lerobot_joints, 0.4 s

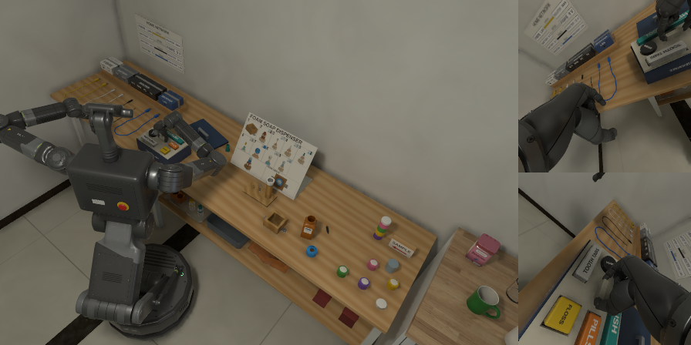R joints 61 24 -57 97 58 -71 -2, 508 -5 104, 10 -1 -99, 49 87 5, 24, tips 14 19 124, 15 73 125, 6 45 63, -11 42 56, -22 41 51. L joints 122 76 -119 123 73 -55 38, 436 293 174, 0 0 -100, -97 25 0, 34, tips 15 -13 125, 15 -81 125, 6 -44 74, -10 -41 66, -21 -39 60. Torso joints 272. Base. Camera -942 -637 1482, 69 4 -72, 14 -99 8
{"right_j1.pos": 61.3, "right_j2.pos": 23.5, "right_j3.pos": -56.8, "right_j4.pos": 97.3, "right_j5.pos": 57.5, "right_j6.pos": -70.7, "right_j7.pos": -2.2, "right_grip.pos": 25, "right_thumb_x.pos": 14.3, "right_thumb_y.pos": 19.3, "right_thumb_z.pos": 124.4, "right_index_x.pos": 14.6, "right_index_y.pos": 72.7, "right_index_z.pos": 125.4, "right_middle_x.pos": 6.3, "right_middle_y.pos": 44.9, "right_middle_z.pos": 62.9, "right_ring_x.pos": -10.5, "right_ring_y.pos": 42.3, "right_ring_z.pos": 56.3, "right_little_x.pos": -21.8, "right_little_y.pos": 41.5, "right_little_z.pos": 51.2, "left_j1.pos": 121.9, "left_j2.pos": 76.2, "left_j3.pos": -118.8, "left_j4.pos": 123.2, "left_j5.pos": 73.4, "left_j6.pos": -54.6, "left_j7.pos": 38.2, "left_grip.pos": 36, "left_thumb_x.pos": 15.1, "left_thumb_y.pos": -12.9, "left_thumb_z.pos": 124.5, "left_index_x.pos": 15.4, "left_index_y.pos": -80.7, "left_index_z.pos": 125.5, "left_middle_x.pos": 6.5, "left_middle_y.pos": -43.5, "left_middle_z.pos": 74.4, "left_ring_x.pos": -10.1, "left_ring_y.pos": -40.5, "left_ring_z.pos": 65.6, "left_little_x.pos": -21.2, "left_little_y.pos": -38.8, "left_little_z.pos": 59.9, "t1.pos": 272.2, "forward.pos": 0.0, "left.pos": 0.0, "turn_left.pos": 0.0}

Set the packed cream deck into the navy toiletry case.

{"right_j1.pos": 61.1, "right_j2.pos": 22.7, "right_j3.pos": -56.9, "right_j4.pos": 94.6, "right_j5.pos": 59.3, "right_j6.pos": -70.7, "right_j7.pos": -3.3, "right_grip.pos": 10, "right_thumb_x.pos": 15.9, "right_thumb_y.pos": 36.3, "right_thumb_z.pos": 120.9, "right_index_x.pos": 17.0, "right_index_y.pos": 55.3, "right_index_z.pos": 121.4, "right_middle_x.pos": 6.3, "right_middle_y.pos": 44.4, "right_middle_z.pos": 62.9, "right_ring_x.pos": -10.3, "right_ring_y.pos": 42.2, "right_ring_z.pos": 56.3, "right_little_x.pos": -21.2, "right_little_y.pos": 40.8, "right_little_z.pos": 51.4, "left_j1.pos": 121.9, "left_j2.pos": 76.3, "left_j3.pos": -118.8, "left_j4.pos": 123.2, "left_j5.pos": 73.4, "left_j6.pos": -54.6, "left_j7.pos": 38.1, "left_grip.pos": 36, "left_thumb_x.pos": 15.0, "left_thumb_y.pos": -13.1, "left_thumb_z.pos": 124.5, "left_index_x.pos": 15.4, "left_index_y.pos": -80.5, "left_index_z.pos": 125.5, "left_middle_x.pos": 6.5, "left_middle_y.pos": -43.6, "left_middle_z.pos": 73.7, "left_ring_x.pos": -10.2, "left_ring_y.pos": -40.6, "left_ring_z.pos": 65.4, "left_little_x.pos": -21.3, "left_little_y.pos": -39.3, "left_little_z.pos": 59.5, "t1.pos": 272.3, "forward.pos": 0.0, "left.pos": -0.1, "turn_left.pos": 0.0}
